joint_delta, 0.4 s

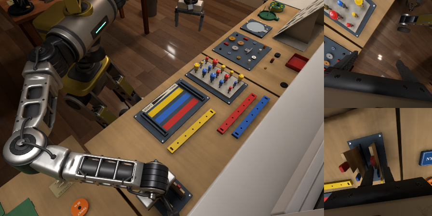R joints 90 63 -98 76 92 -82 38, 484 -436 878, 0 0 -100, -43 -90 0, 25. L joints 109 73 -99 114 99 -96 -51, 379 330 982, 0 0 -100, -100 3 0, 110. Torso joints 374. Base. Camera 543 -525 1527, -20 52 -83, 95 32 -2

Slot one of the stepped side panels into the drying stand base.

R485496497500492517505500
